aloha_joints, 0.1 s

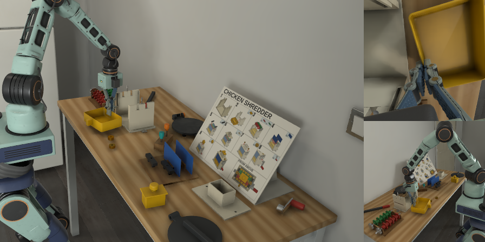R joints -54 33 -33 112 25 43 83, 426 205 60, -2 -2 -100, -97 -22 2, 2. Torso joints 380. Base. Camera -181 -1383 827, 48 77 -43, 86 -50 7
[-0.942, 0.582, -0.571, 1.955, 0.440, 0.753, 1.456, 0.01, 0.380, 0.000, 0.000, 0.000]

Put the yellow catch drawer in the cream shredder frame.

[-0.938, 0.621, -0.612, 1.918, 0.477, 0.772, 1.585, 0.00, 0.380, 0.000, 0.000, 0.000]
